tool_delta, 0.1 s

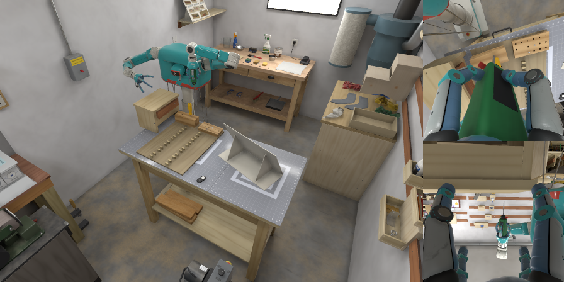R -527 896 1834, 83 29 -48, 54 -67 52, 126, tips 0 -73 123, 73 0 123, 0 73 124, -73 0 123. L -133 766 1680, 1 100 0, 100 -1 -3, 36, tips 0 24 122, 25 0 122, 0 -25 122, -24 0 121. Base. Camera 2123, 0 63 77, 100 0 0

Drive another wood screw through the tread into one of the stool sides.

R500500500t500500500i500500500m500500500r501500500 L531457480500501500485t500469480i459500468m502541468r540500470 B500500500
